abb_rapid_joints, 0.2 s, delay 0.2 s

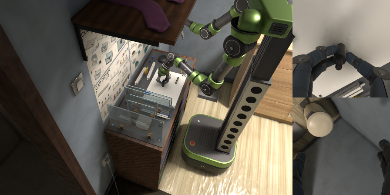R joints 27 29 66 -19 -112 7, 560 -566 918, 16 -51 -84, 82 -40 41, 126, tips 0 -75 146, 12 74 147, -12 74 147. L joints -29 6 92 -37 -87 -107, 499 56 870, -1 -2 -100, 71 70 -2, 13, tips 0 15 145, 12 -15 146, -12 -15 146. Torso joints 709. Base. Camera 185 1222 2105, 23 -60 -76, -93 -36 0
T_ROB_R: MoveAbsJ [27.3,29.4,65.9,-19.1,-112.1,6.7], vmax, fine, tool0;
T_ROB_R: g_MoveTo 126.1;
T_ROB_R: Set_thumb [0.0,-74.9,145.6];
T_ROB_R: Set_index [11.5,73.7,146.7];
T_ROB_R: Set_middle [-11.5,73.7,146.7];
T_ROB_L: MoveAbsJ [-29.5,6.5,92.1,-37.0,-86.7,-107.4], vmax, fine, tool0;
T_ROB_L: g_MoveTo 12.7;
T_ROB_L: Set_thumb [0.0,14.9,144.7];
T_ROB_L: Set_index [11.5,-14.6,146.0];
T_ROB_L: Set_middle [-11.5,-15.2,146.4];
Set_torso [708.6];
Set_base [0.0,0.0,0.0];

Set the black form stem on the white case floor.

T_ROB_L: MoveAbsJ [-29.5,6.4,92.1,-37.0,-86.7,-107.4], vmax, fine, tool0;
T_ROB_L: g_MoveTo 16.4;
T_ROB_L: Set_thumb [0.0,17.8,144.9];
T_ROB_L: Set_index [11.5,-16.9,146.1];
T_ROB_L: Set_middle [-11.5,-17.9,146.6];
Set_base [0.1,-0.1,0.0];
